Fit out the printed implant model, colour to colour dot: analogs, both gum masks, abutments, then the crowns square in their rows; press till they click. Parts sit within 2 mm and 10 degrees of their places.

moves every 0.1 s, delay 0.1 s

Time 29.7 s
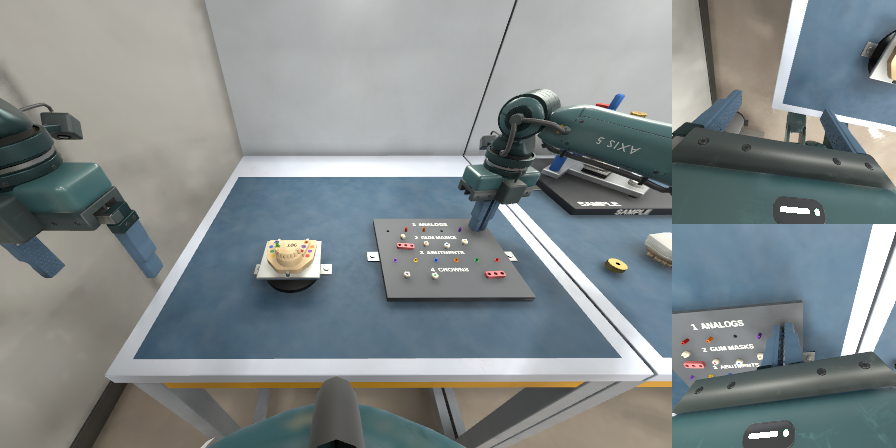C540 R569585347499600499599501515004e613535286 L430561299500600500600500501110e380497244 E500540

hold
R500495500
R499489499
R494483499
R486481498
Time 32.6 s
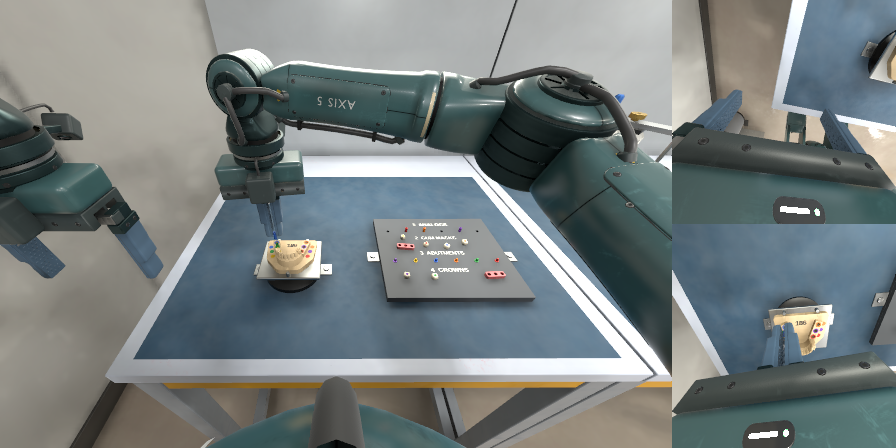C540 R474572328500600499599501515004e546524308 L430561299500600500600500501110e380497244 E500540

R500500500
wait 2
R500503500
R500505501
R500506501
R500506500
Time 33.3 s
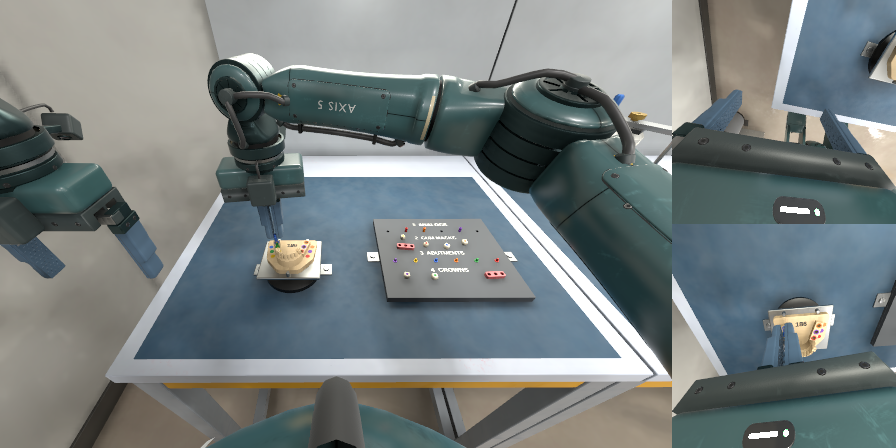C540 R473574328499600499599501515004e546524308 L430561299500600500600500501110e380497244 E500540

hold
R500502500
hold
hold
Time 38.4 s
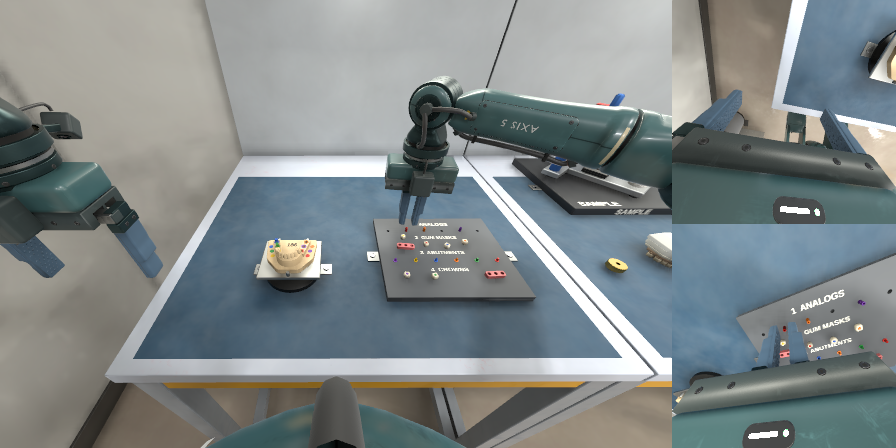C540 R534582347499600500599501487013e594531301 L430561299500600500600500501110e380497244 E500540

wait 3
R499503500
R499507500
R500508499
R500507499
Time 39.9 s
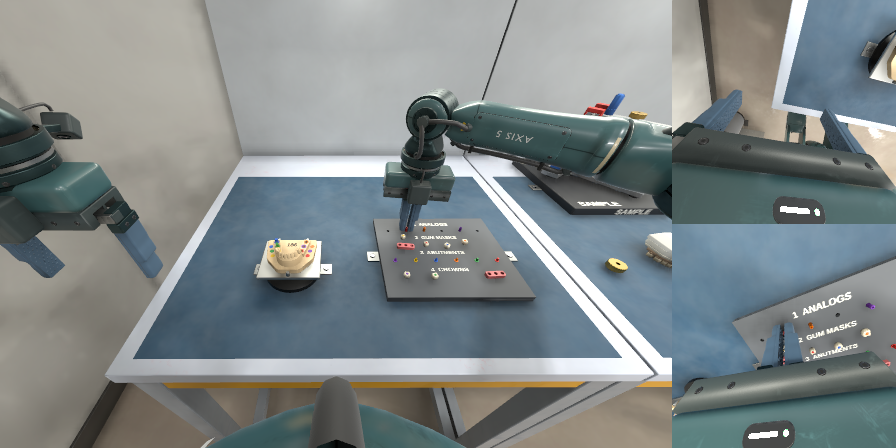C540 R534585347499600500599501487004e594533301 L430561299500600500600500501110e380497244 E500540

hold
R500494500
R499488500
R494482497
R487479494
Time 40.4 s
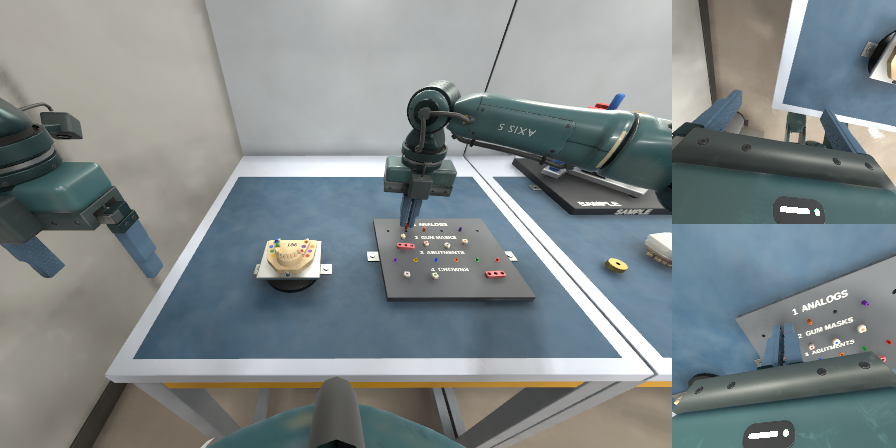C540 R533581346499600500599501487004e593531301 L430561299500600500600500501110e380497244 E500540

R473478487
R461478481
R455480478
R454482478
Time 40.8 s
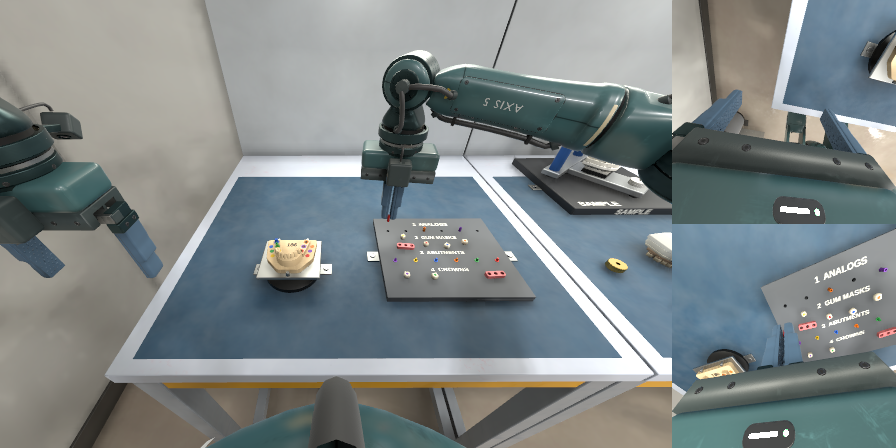C540 R515570337500600500599500487004e584525304 L430561299500600500600500501110e380497244 E500540

R452487477e466487508
R452491477e466487506
R452496477
R454499478
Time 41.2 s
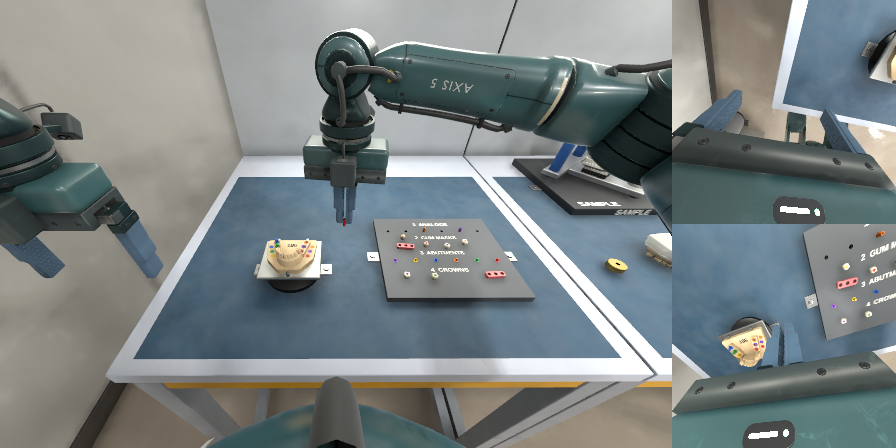C540 R497567329500600500599500487004e569521307 L430561299500600500600500501110e380497244 E500540

R464503482
R476506488
R487508494
R494510497
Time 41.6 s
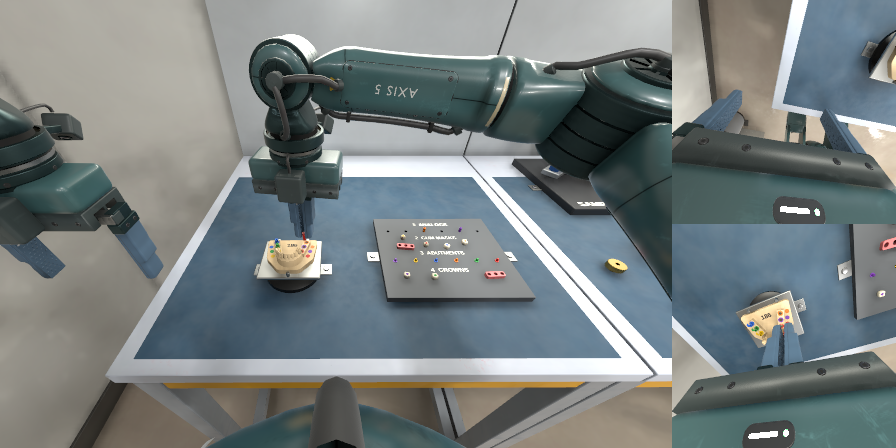C540 R485569323499600499599500487004e559521308 L430561299500600500600500501110e380497244 E500540

R498509499
R499506500
hold
R500501500
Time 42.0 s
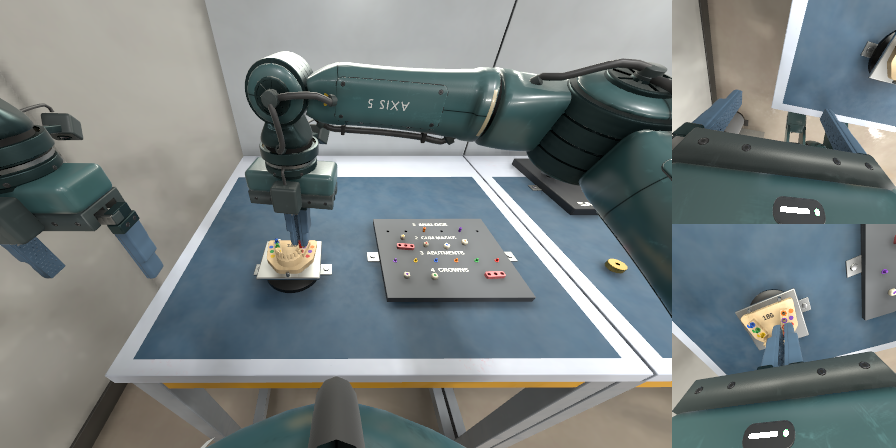C540 R485572322499600499599501487004e559522308 L430561299500600500600500501110e380497244 E500540

hold
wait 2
R500502500500500501500
R500504501500500502500
R500506501
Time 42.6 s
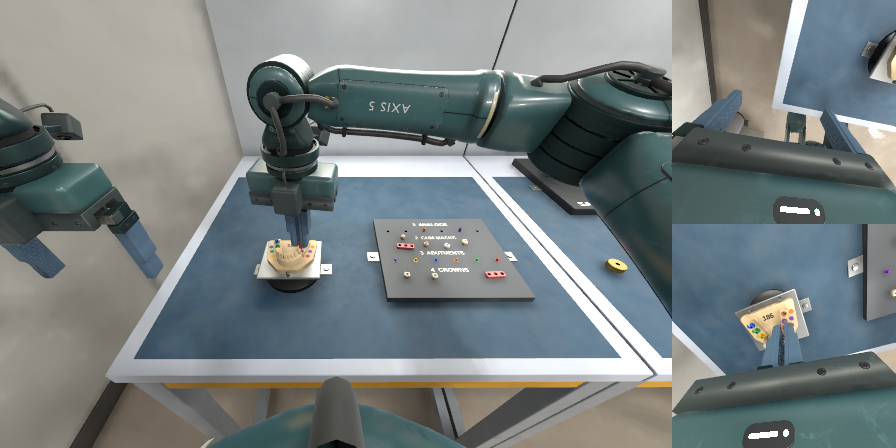C540 R485573323498600500599502487004e560523309 L430561299500600500600500501110e380497244 E500540

R501506500
R500504500
R500501500
hold
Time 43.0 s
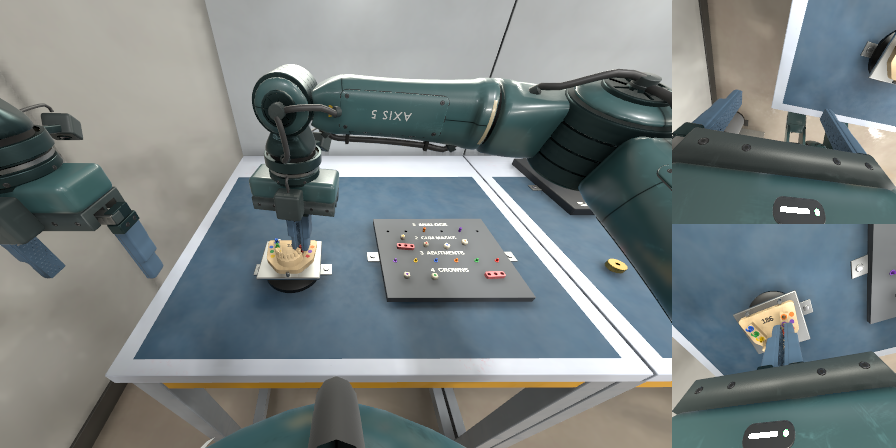C540 R485575323498600499599502487004e560524309 L430561299500600500600500501110e380497244 E500540

hold
R500503500
R500505500
R500508500
R500509500
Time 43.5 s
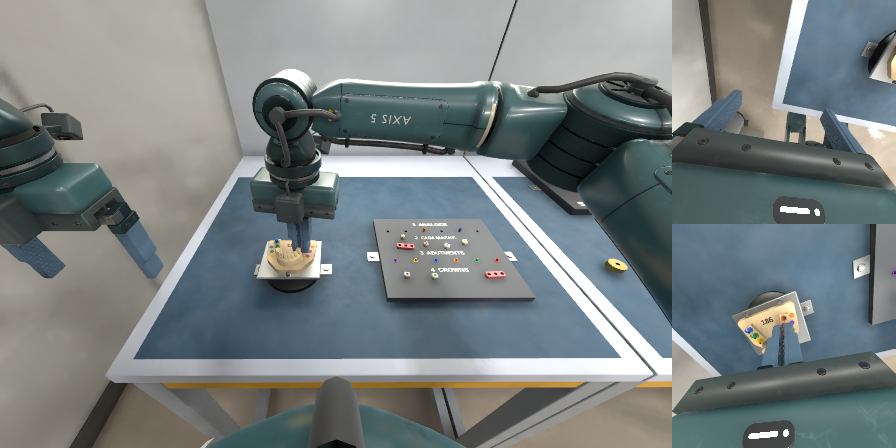C540 R485576323497600500599503487004e560525309 L430561299500600500600500501110e380497244 E500540

hold
R500509500499500500500
R500508500
hold
R500507500
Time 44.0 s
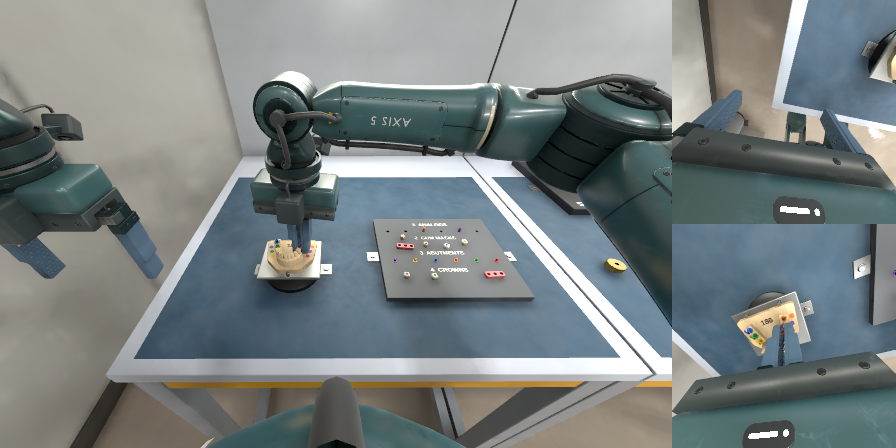C540 R485576323497600500599503487004e560525309 L430561299500600500600500501110e380497244 E500540

R500503500
R500499500
R500498500
hold
hold
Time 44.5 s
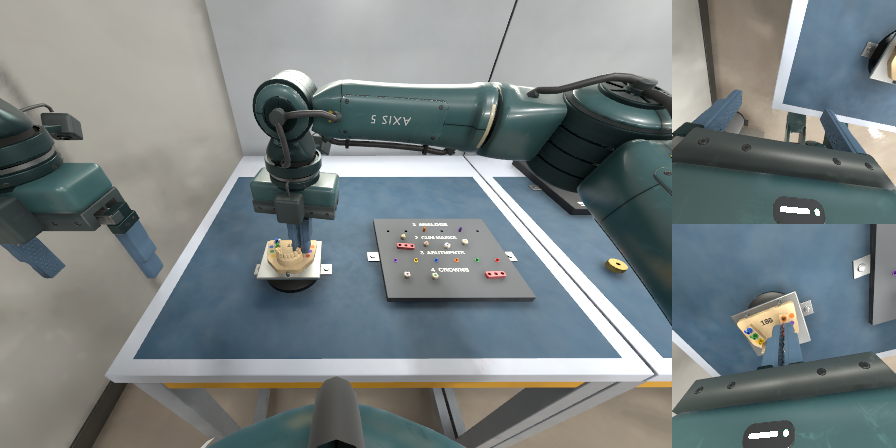C540 R485576322498600499599502487004e560525309 L430561299500600500600500501110e380497244 E500540

R500500500500500500500
hold
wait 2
R500500500500500500510
R500500500500500500509
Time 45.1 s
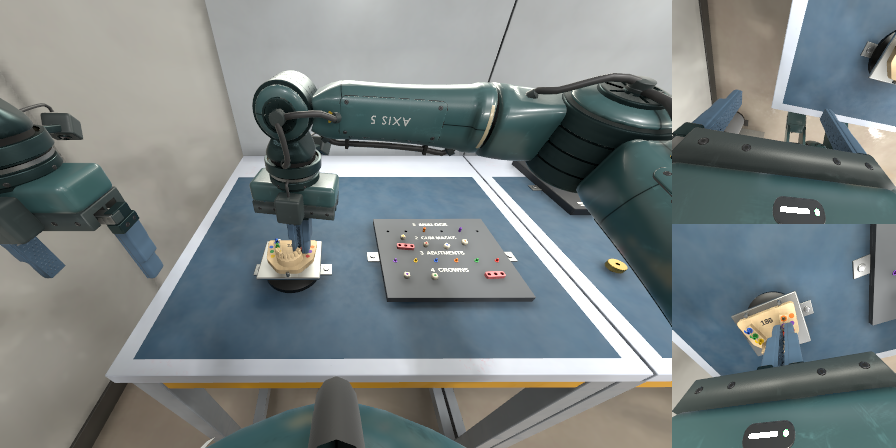C540 R485576322498600500599502487004e560525309 L430561299500600500600500501110e380497244 E500540

hold
hold
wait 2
R500493500
R501486500499500500500
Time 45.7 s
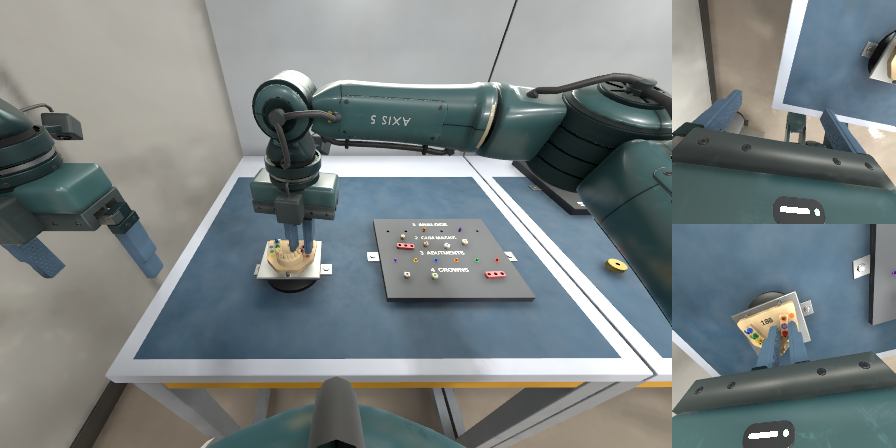C540 R485576322498600500599502487013e560524309 L430561299500600500600500501110e380497244 E500540

R507482502
R516482505
R532488510
R545495514
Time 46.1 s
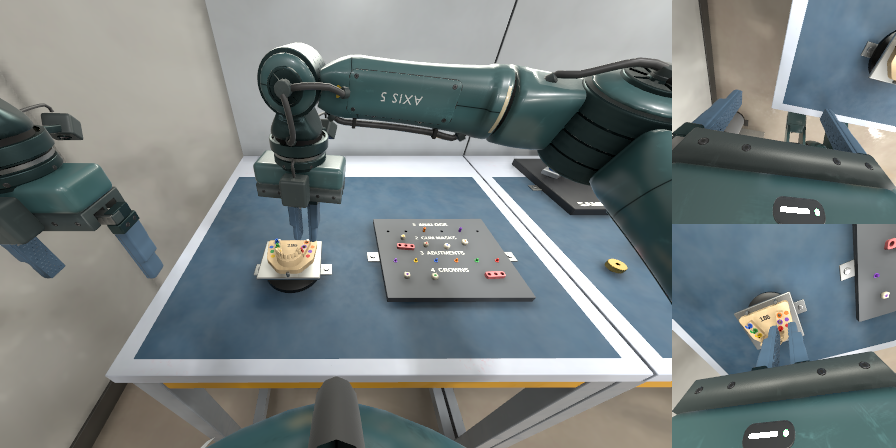C540 R493568325498600499599502487013e567522308 L430561299500600500600500501110e380497244 E500540

R551499516
R553502516
R552506516
R552508516500500499500
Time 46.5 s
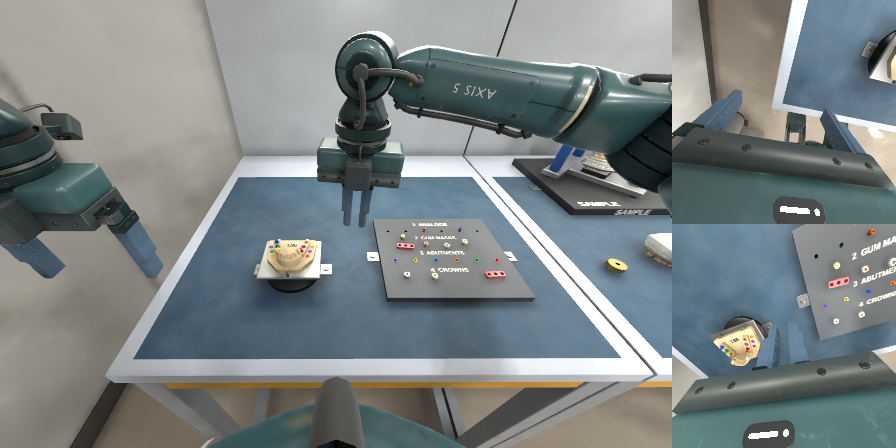C540 R515569332497600499599503487013e585525304 L430561299500600500600500501110e380497244 E500540

R551508516
R551508516e531504484
R552509516500500499500
R552509516
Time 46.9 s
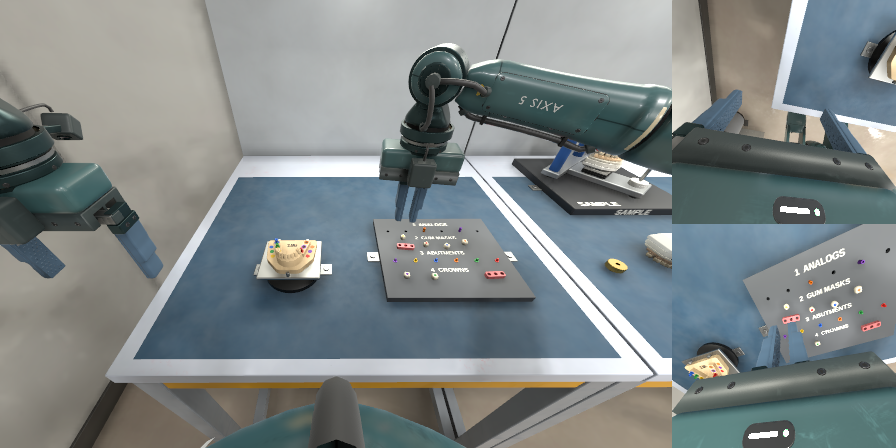C540 R537572339498600499599502487013e599528297 L430561299500600500600500501110e380497244 E500540

R551510516
R548510515500500499500
R537510511
R524511507
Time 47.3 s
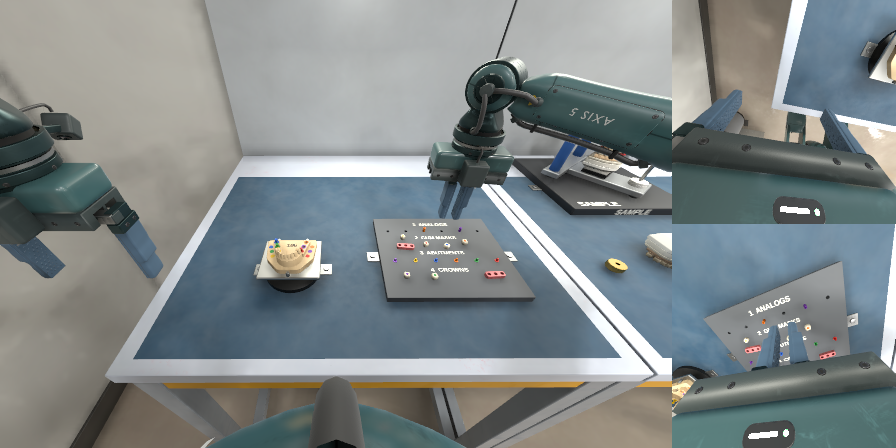C540 R557577346499600499599501487013e608532291 L430561299500600500600500501110e380497244 E500540

R513511504
R505510502
R501508501
R500506500
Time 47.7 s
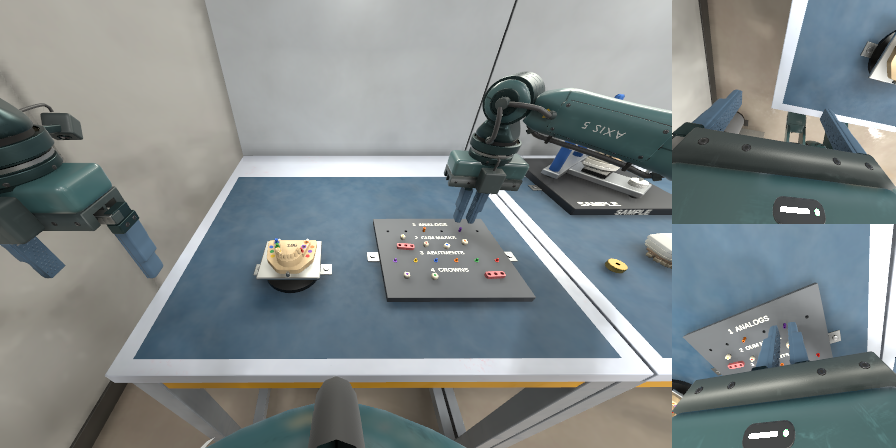C540 R561581347499600499599501487013e610534290 L430561299500600500600500501110e380497244 E500540

R500503500
hold
hold
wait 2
R500503500
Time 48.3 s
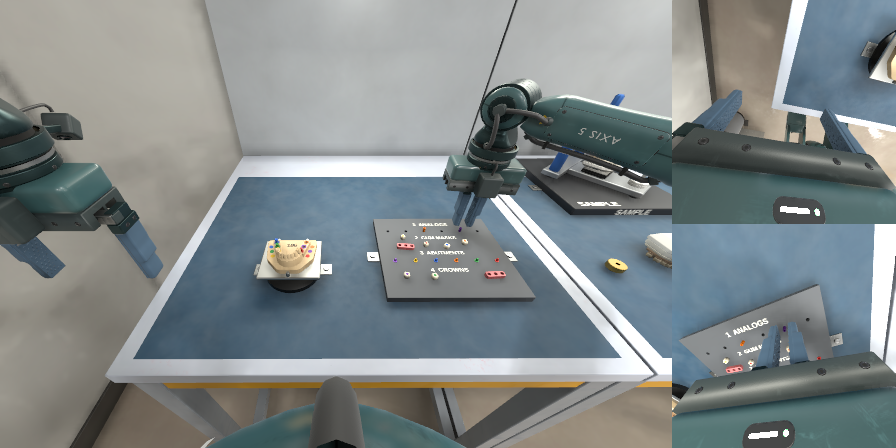C540 R561582347499600500599501487013e610534290 L430561299500600500600500501110e380497244 E500540

R500505501
R500507501
R500507500
R500505499
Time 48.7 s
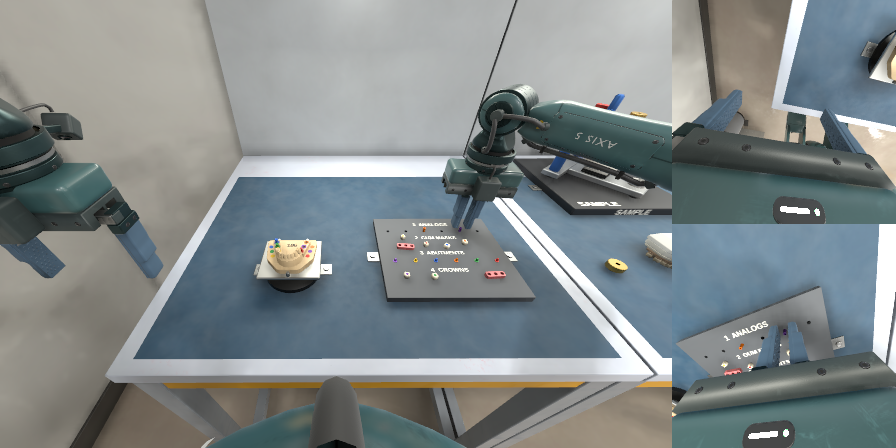C540 R561585347499600500599501487013e610535290 L430561299500600500600500501110e380497244 E500540

R500503500
hold
hold
R500500500499500500487
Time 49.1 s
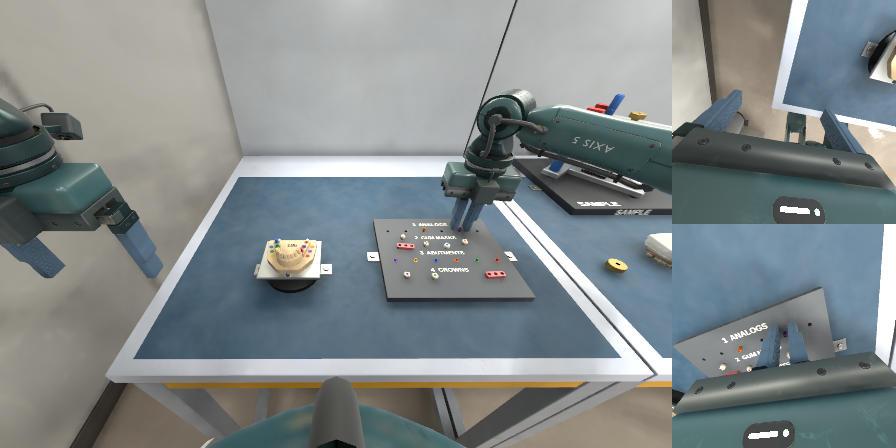C540 R561585347499600499599501487013e610535290 L430561299500600500600500501110e380497244 E500540

hold
R500500500500500500500
hold
hold
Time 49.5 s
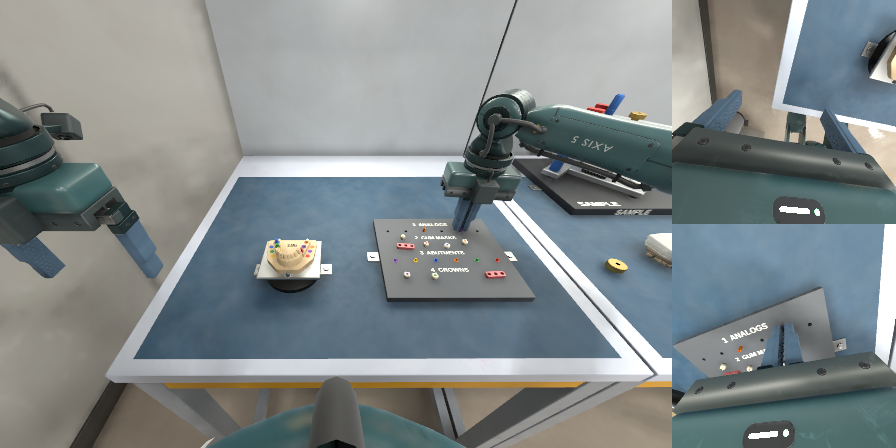C540 R561585347499600499599501487004e610535290 L430561299500600500600500501110e380497244 E500540

hold
R500494500
R499488499
R493483498
R485481496
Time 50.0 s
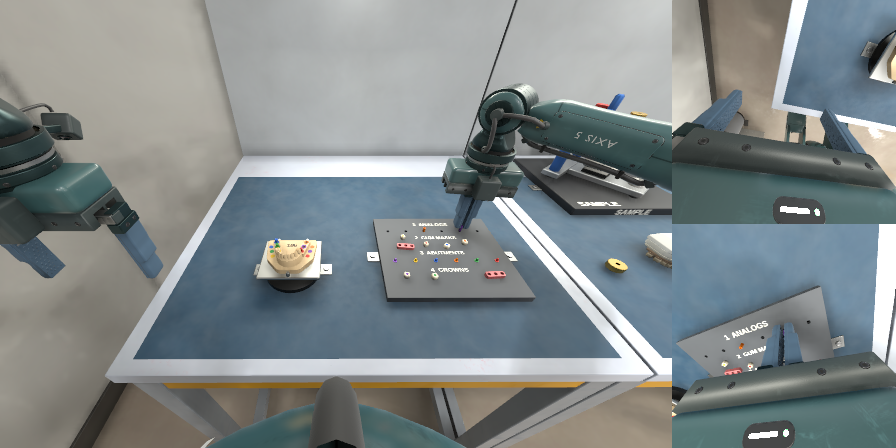C540 R560581347499600499599501487004e609534290 L430561299500600500600500501110e380497244 E500540

R470482492
R456485488e482489513
R450487486e477486515
R449488486
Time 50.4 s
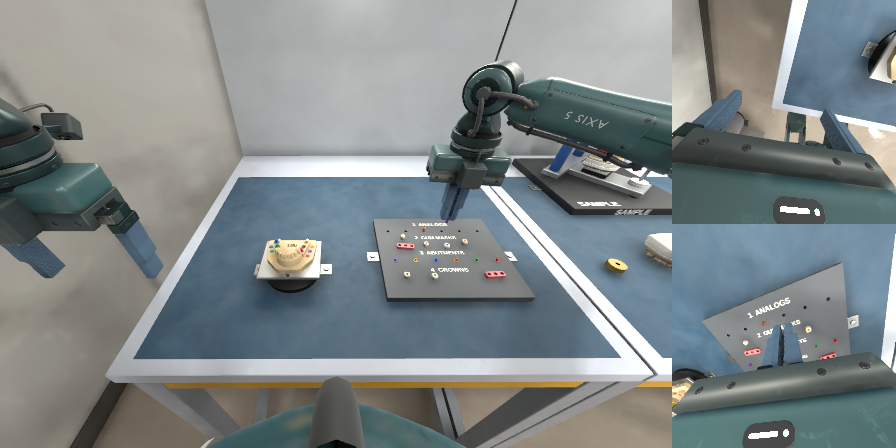C540 R543574342499600499599501487004e602529295 L430561299500600500600500501110e380497244 E500540

R449489486
R449490486
R449490486
R449490486
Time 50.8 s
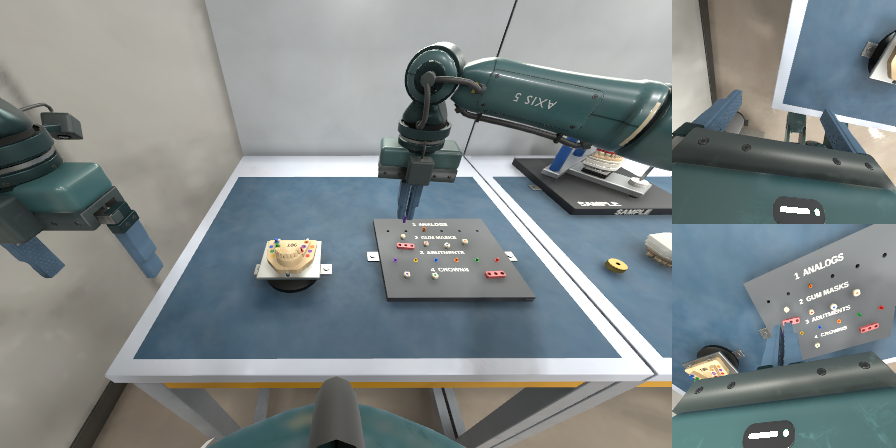C540 R524570336500600499599500487004e588525303 L430561299500600500600500501110e380497244 E500540

R449492486
R449495485
R449498485e458492508
R452500487
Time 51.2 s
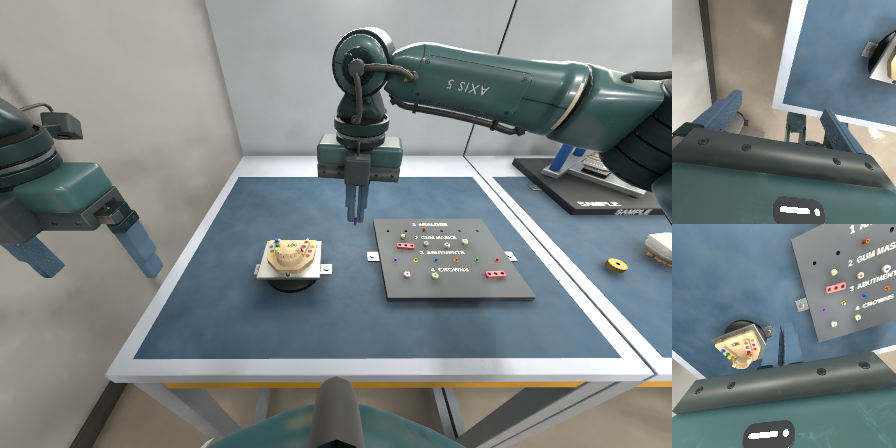C540 R501567330500600499599500487004e570522307 L430561299500600500600500501110e380497244 E500540

R463503490
R474506493
R486508496
R494509498
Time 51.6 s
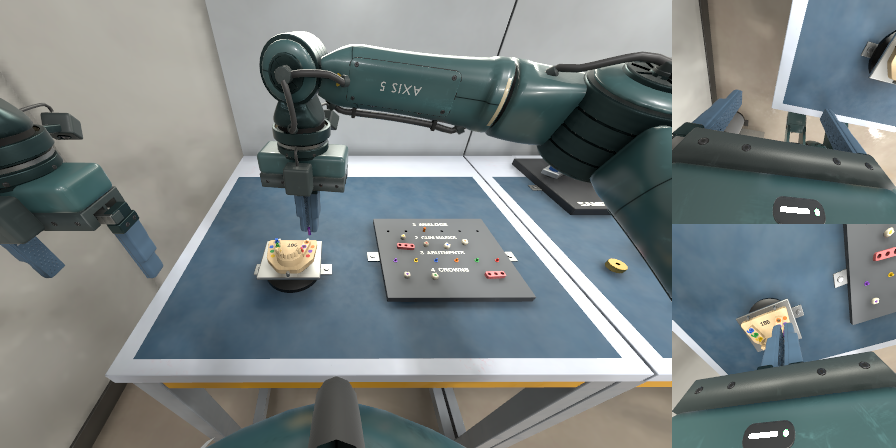C540 R486569325499600499599500487004e559522308 L430561299500600500600500501110e380497244 E500540

R498509500
R500507500
hold
R500501500
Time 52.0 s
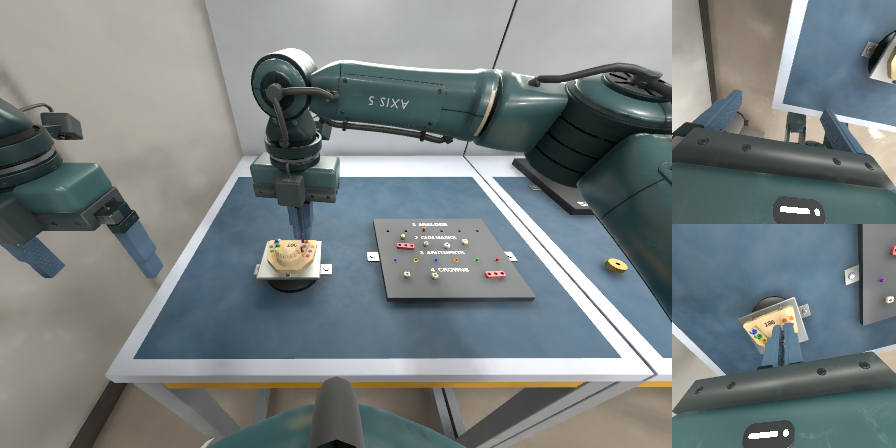C540 R486572325499600499599501487004e559523309 L430561299500600500600500501110e380497244 E500540

hold
R500500500
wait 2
R500502500
R500504500
R500506500
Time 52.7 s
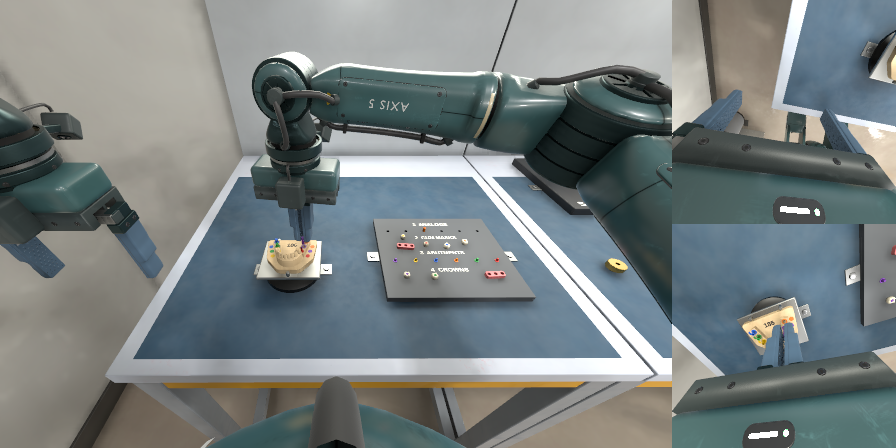C540 R486573325499600499599501487004e559524309 L430561299500600500600500501110e380497244 E500540

R500506500
R500504500
hold
hold
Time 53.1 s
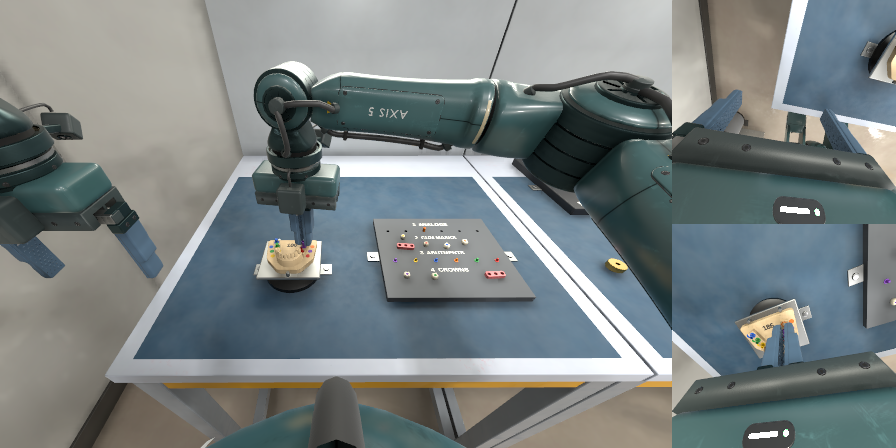C540 R486575325499600499599501487004e559525309 L430561299500600500600500501110e380497244 E500540

hold
R500503500
R500506500
R500508500
R500509500
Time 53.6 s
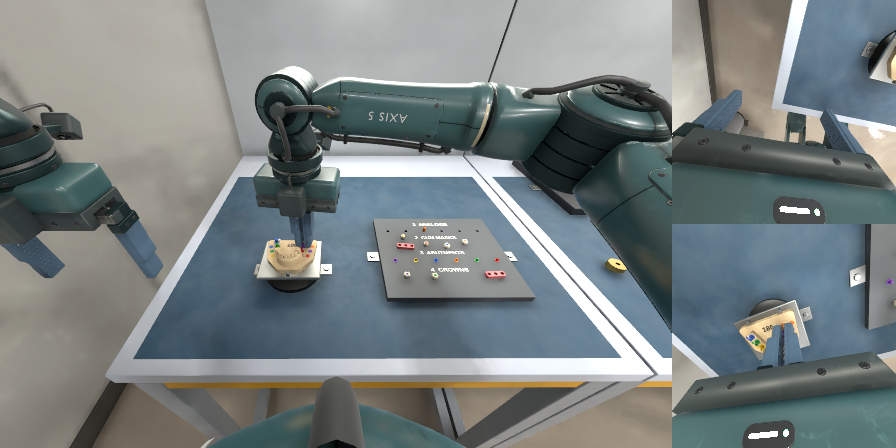C540 R486576325499600499599501487004e559525309 L430561299500600500600500501110e380497244 E500540

R500509500499500500500
hold
hold
R500503500
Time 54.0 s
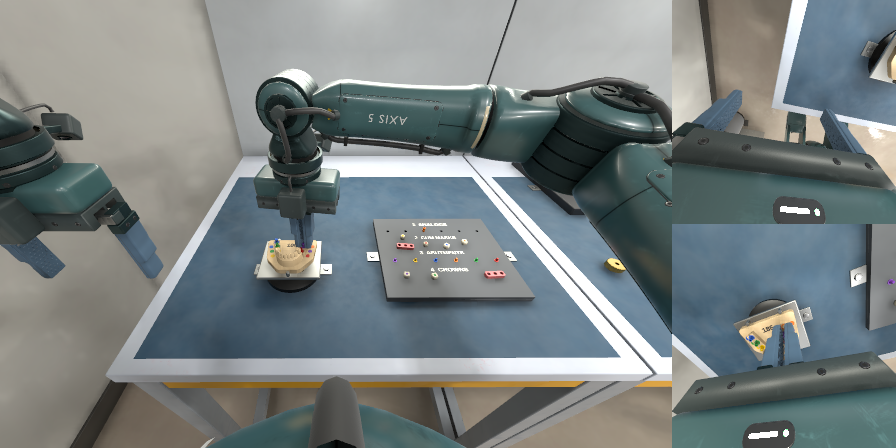C540 R486576326499600499599501487004e559526309 L430561299500600500600500501110e380497244 E500540

R500499500
R500498500
hold
hold
hold
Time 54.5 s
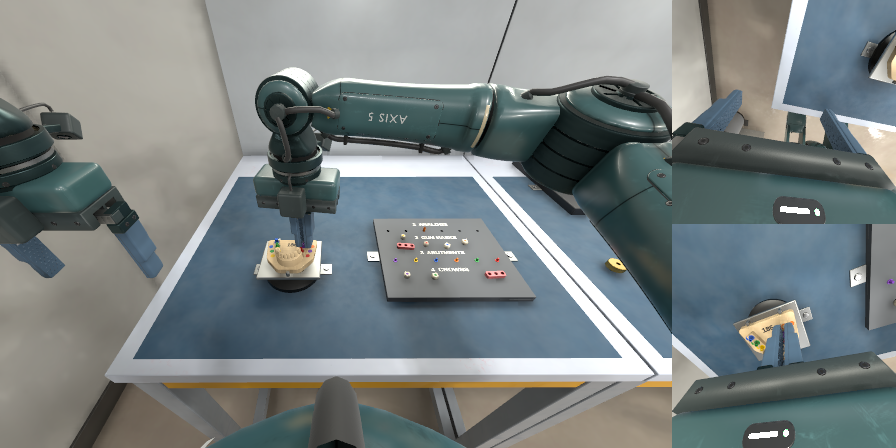C540 R486576325499600499599501487004e559525309 L430561299500600500600500501110e380497244 E500540

R500500500500500500500
hold
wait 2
R500500500500500500510
R500500500500500500509
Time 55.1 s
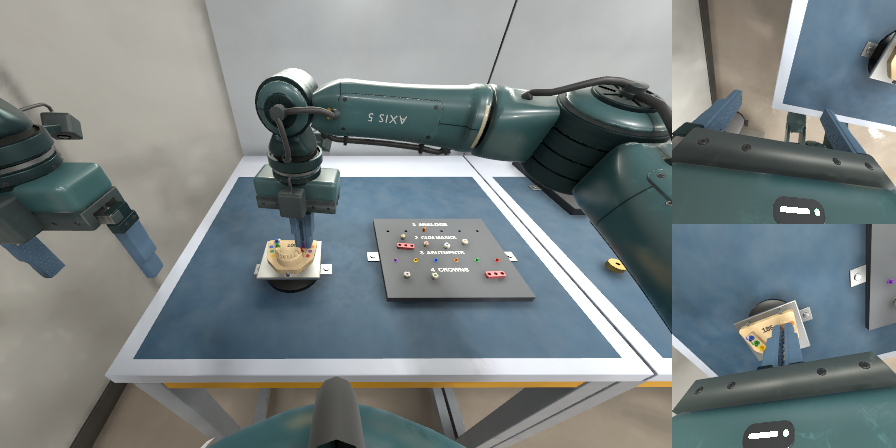C540 R486576325499600499599501487009e559525309 L430561299500600500600500501110e380497244 E500540

hold
hold
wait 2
R500494500
R501487500
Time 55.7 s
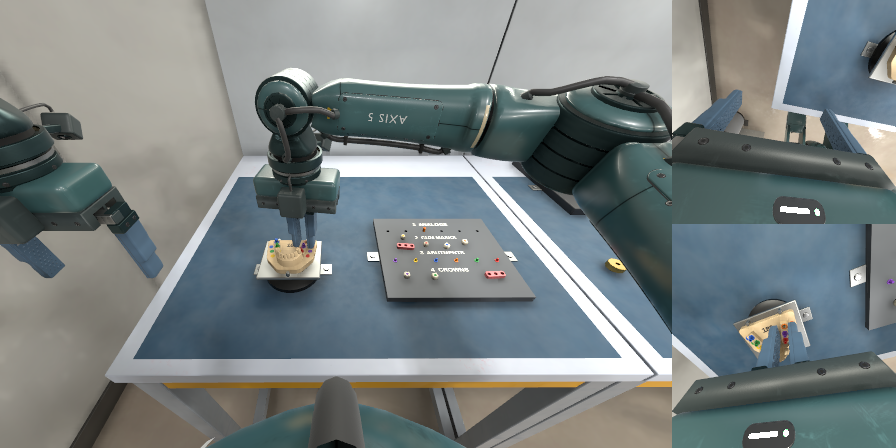C540 R486575325499600499599501487013e559525309 L430561299500600500600500501110e380497244 E500540

R505482502
R513482505
R528487510
R541494515
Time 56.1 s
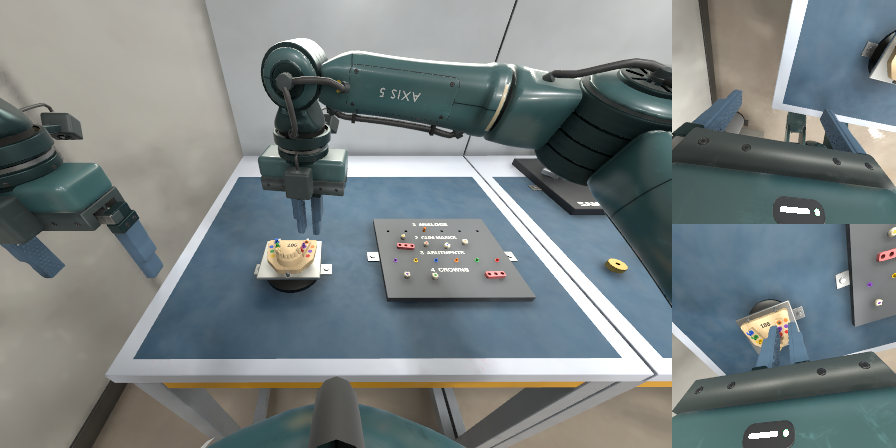C540 R494568328499600499599501487013e565522308 L430561299500600500600500501110e380497244 E500540

R547499517
R548502517
R547506517
R547509517
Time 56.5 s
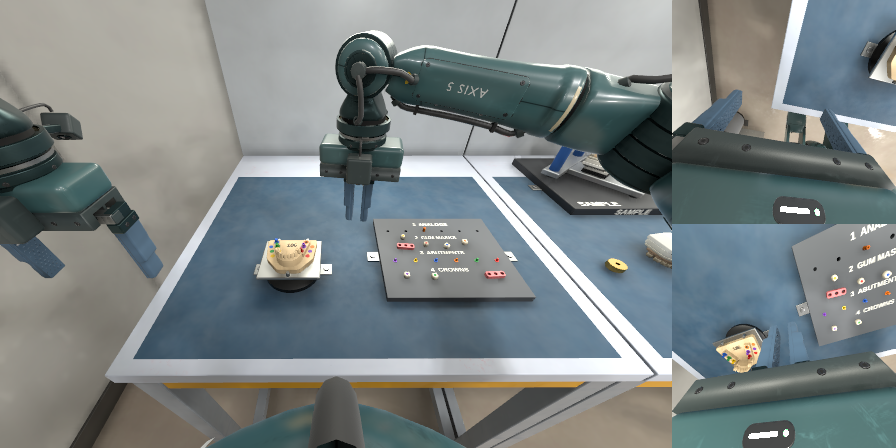C540 R513569335499600499599501487013e581525305 L430561299500600500600500501110e380497244 E500540

R546510517
R545511517
R545512517
R542513515e523505488
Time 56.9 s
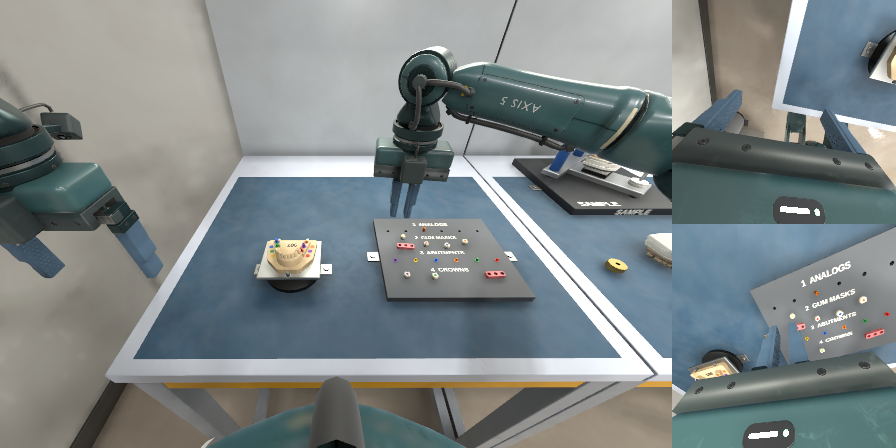C540 R535574344499600499599501487013e594529300 L430561299500600500600500501110e380497244 E500540

R533513512
R521512508
R510512504
R504510501
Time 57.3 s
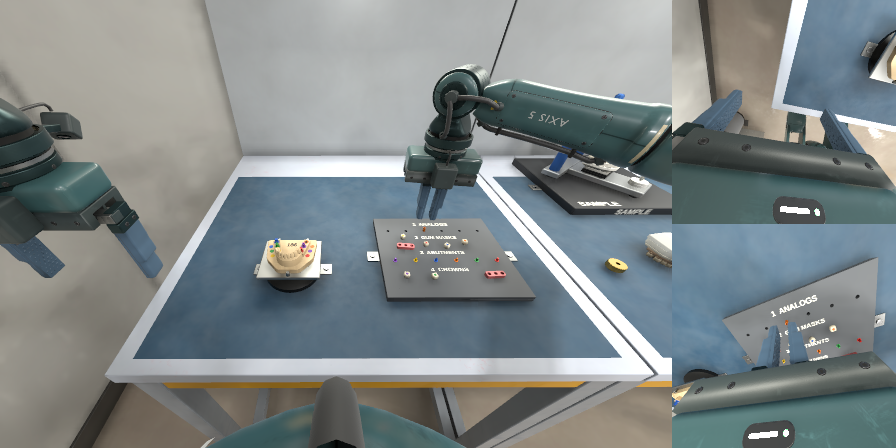C540 R543580347499600499599501487013e599531297 L430561299500600500600500501110e380497244 E500540

R501508500
R500506500
hold
hold
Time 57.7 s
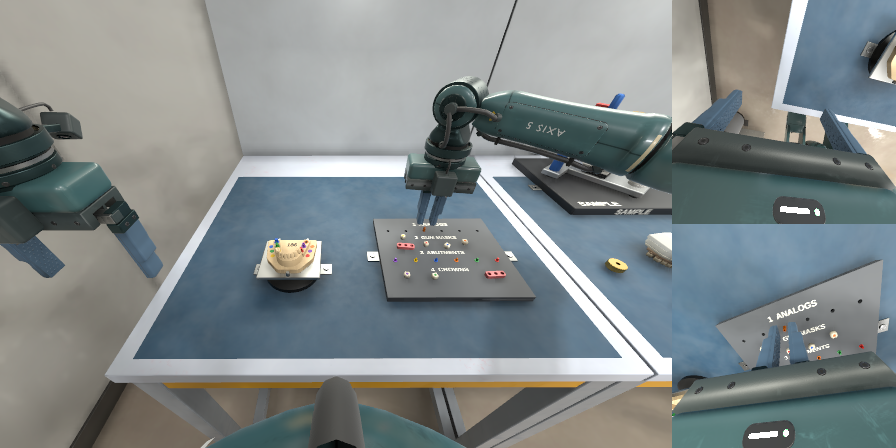C540 R543582347499600499599501487013e600532297 L430561299500600500600500501110e380497244 E500540

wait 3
R500503500
R500506500
R500508500
R500507500
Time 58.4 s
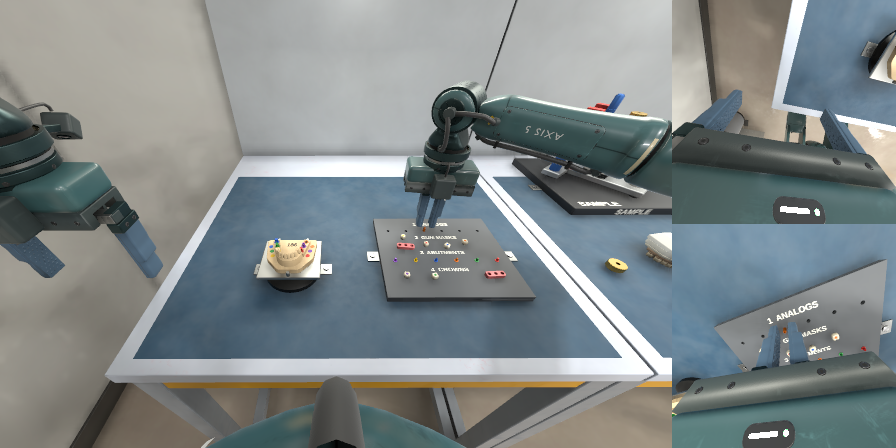C540 R543584347499600499599501487013e600533297 L430561299500600500600500501110e380497244 E500540

R500505500
R500503500
hold
hold
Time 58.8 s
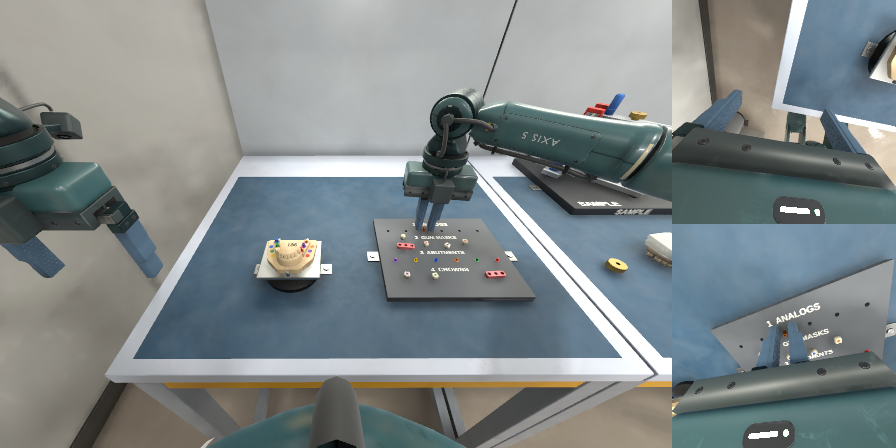C540 R543585347499600499599501487013e600534297 L430561299500600500600500501110e380497244 E500540

R500500500500500500487
hold
hold
hold
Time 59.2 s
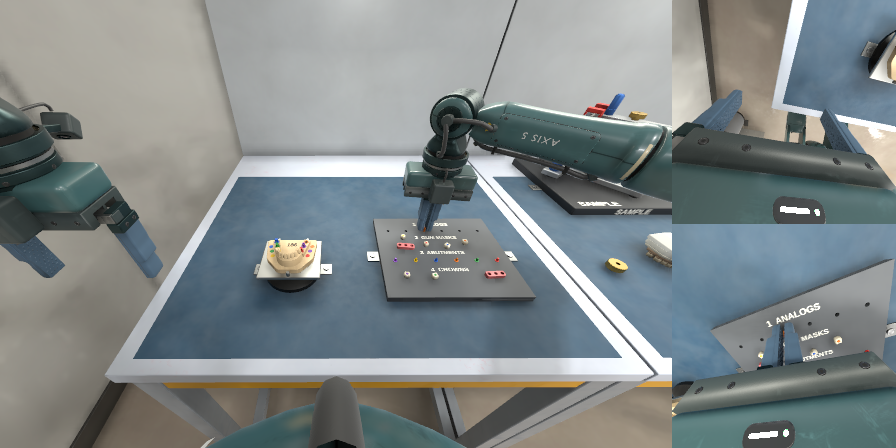C540 R543585347499600499599501487004e600534297 L430561299500600500600500501110e380497244 E500540

hold
hold
R500495500
R499489500
R495484498
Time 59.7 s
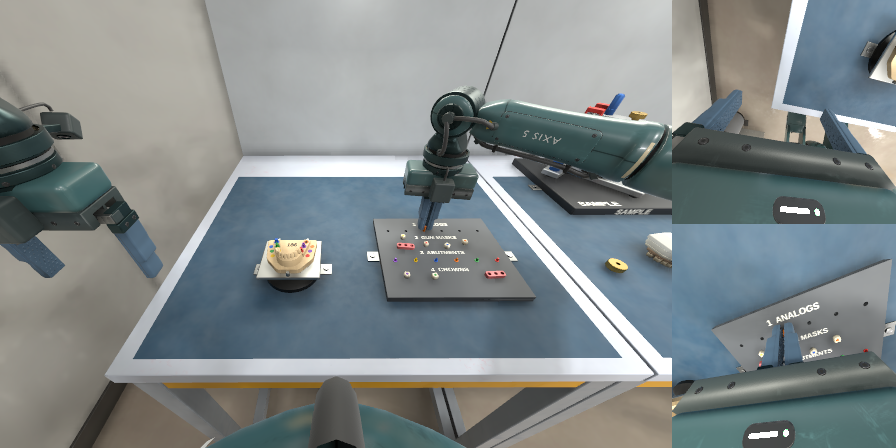C540 R543582347499600499599501487004e600533297 L430561299500600500600500501110e380497244 E500540

R489481496
R475479492
R462480488
R456482486
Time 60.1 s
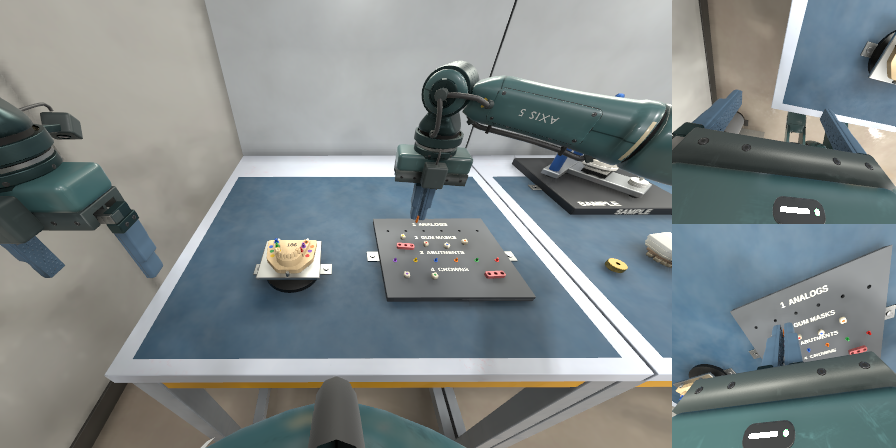C540 R533574343499600499599501487004e594529300 L430561299500600500600500501110e380497244 E500540

R455485486
R455486485
R454487485e468487509
R454491485
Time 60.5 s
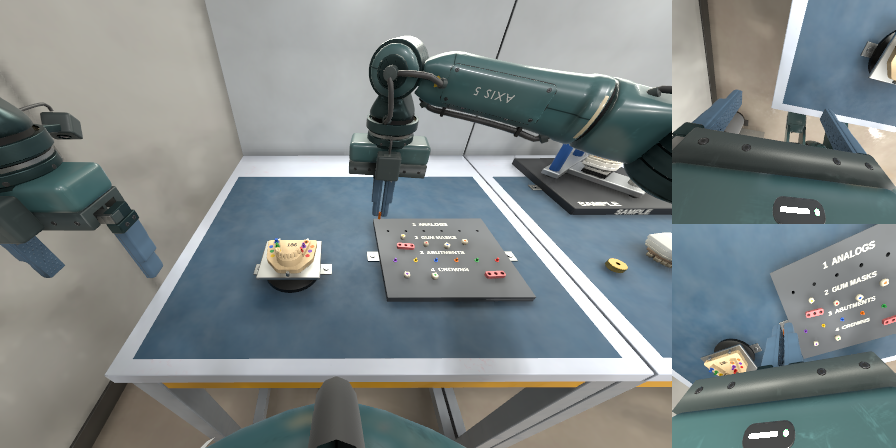C540 R513568337500600499599500487004e580524305 L430561299500600500600500501110e380497244 E500540

R454495485
R454498485
R456500486
R466504489
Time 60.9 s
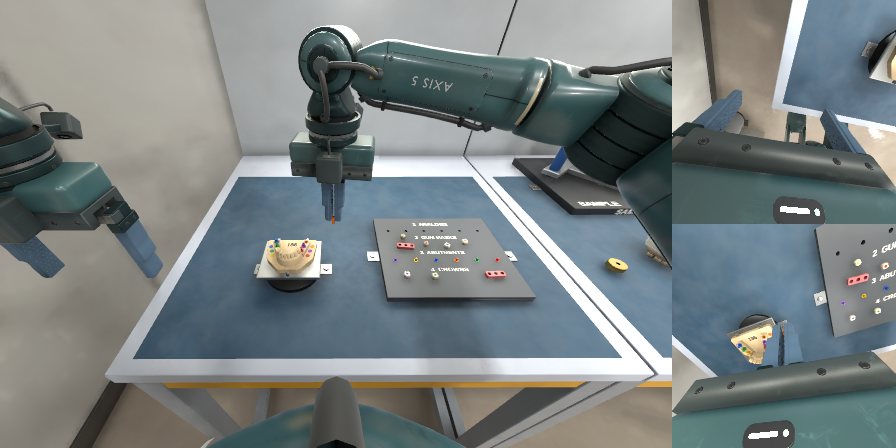C540 R491567329500600499599500487004e564522308 L430561299500600500600500501110e380497244 E500540

R477507492
R488509496
R495509498
R499508500
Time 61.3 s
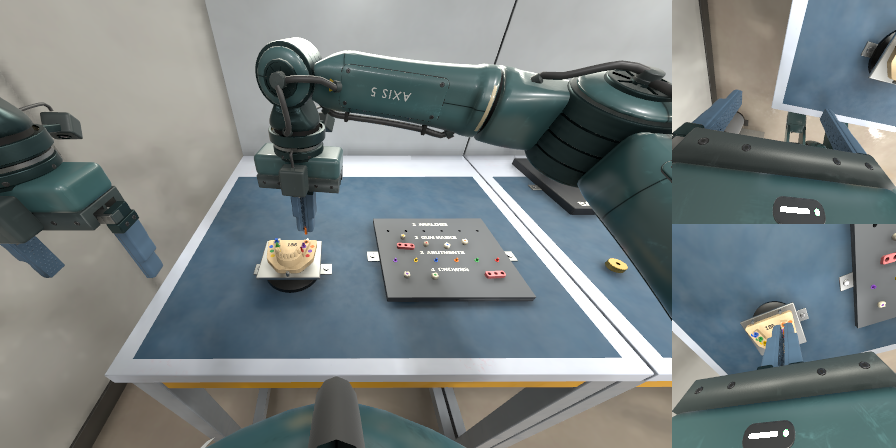C540 R486570328499600499599501487004e559523309 L430561299500600500600500501110e380497244 E500540

R500506500
hold
hold
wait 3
R500502501
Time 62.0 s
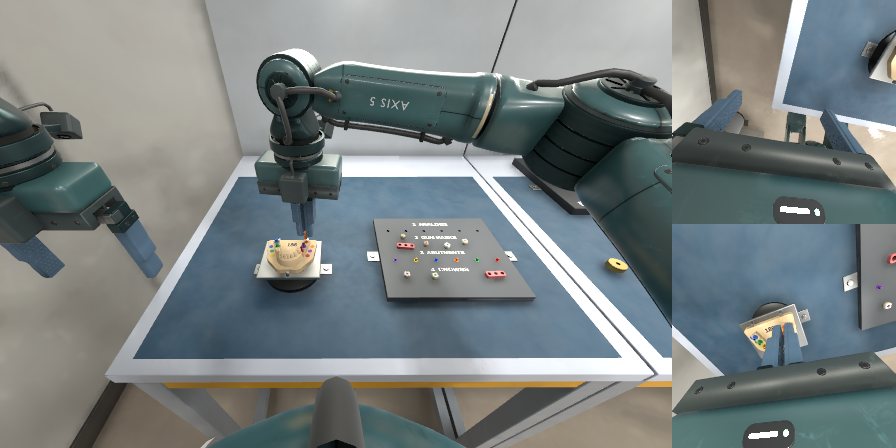C540 R486572328499600499599501487004e559524309 L430561299500600500600500501110e380497244 E500540

R500504501
R500506500
R500507500
hold
